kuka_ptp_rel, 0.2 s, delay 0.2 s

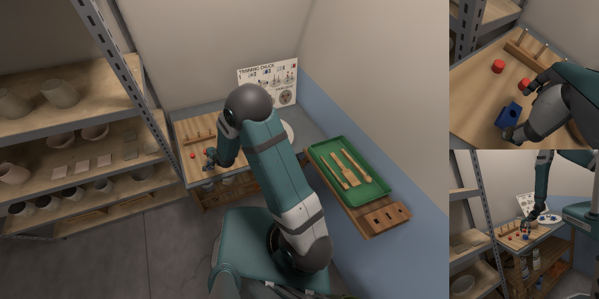R joints -41 47 126 -31 16, 404 333 72, -8 15 -99, 88 47 0, 43, tips 15 7 125, 15 86 125, 6 44 74. Torso joints 732. Camera 8 185 869, 52 9 -85, 17 -99 0

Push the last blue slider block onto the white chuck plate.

PTP_REL {A1 -0.04, A2 1.80, A3 -0.83, A4 -0.97, A5 0.03}
GRIP(33.4)
SET_thumb({thumb_x 0.0, thumb_y 3.1, thumb_z 0.0})
SET_index({index_x 0.5, index_y -3.1, index_z 0.0})
SET_middle({middle_x 0.0, middle_y 0.0, middle_z -1.1})
